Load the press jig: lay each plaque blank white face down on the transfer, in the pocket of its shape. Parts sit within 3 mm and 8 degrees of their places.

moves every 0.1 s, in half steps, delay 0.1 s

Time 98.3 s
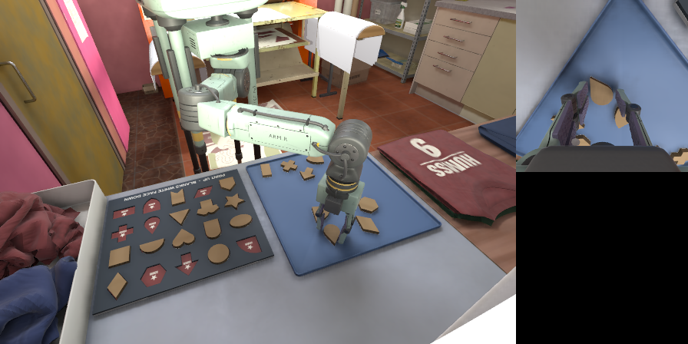C540 R539631348500600500415500553046e462572395

hold
R500500500
hold
hold
hold
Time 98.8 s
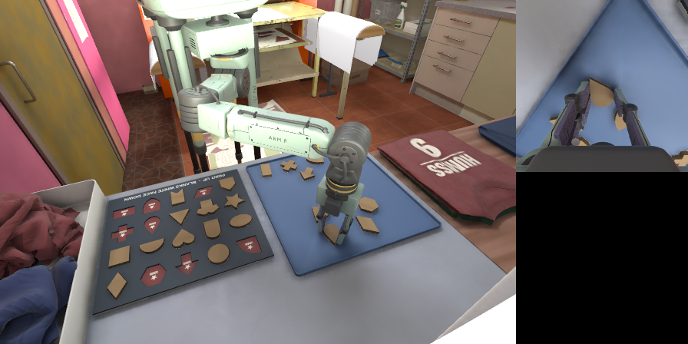C540 R539631348500600500415500552038e462572395

R500492500
R500478500e500484504
R496468500e496478507
R487470502
R463474503500498500500
R428478507500494500500
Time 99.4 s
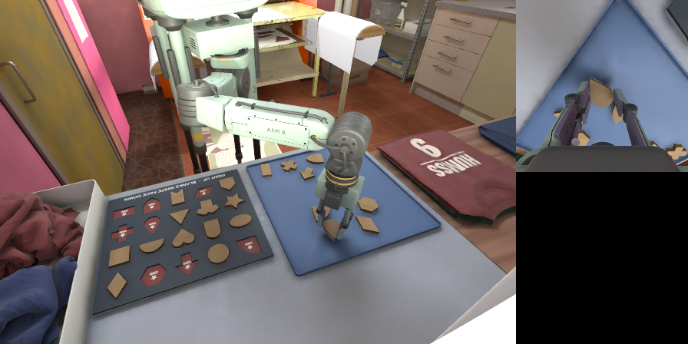C540 R537625348500600500415500552038e458568396

R398482510501492498500e407488526
R378490512501490498500e394490536
R370494514502490501500e393496545
R365498514502490501500e400500549
R365500514502488501500e402502557
